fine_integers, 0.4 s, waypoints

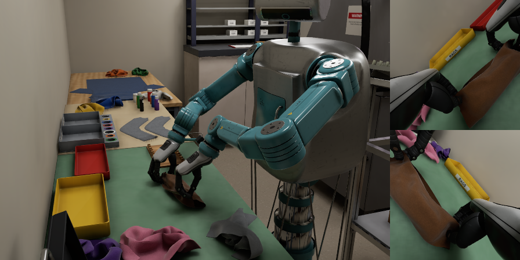R 469 -97 14, -1 0 -100, 95 30 -1, 17, tips 17 34 122, 21 65 124, 4 69 124. L 434 99 49, -3 0 -100, -100 -1 3, 0, tips 16 -44 122, 17 -58 125, 4 -52 123. Base. Camera 712 1114 589, -27 -91 -31, -96 28 0
46942,-9747,1412,-18531,-25271,169,1725,1654,3430,12190,2101,6458,12369,410,6853,12416,43425,9932,4908,22147,-21975,-364,0,1650,-4371,12187,1695,-5812,12523,429,-5204,12263,0,0,0

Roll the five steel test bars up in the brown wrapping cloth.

46714,-9896,1393,-18816,-25048,151,1033,1618,3837,12183,2100,6007,12375,411,6392,12421,43419,9916,4921,22148,-21976,-365,0,1862,-6761,10967,1986,-3664,11562,470,-4690,11988,10,-5,-1
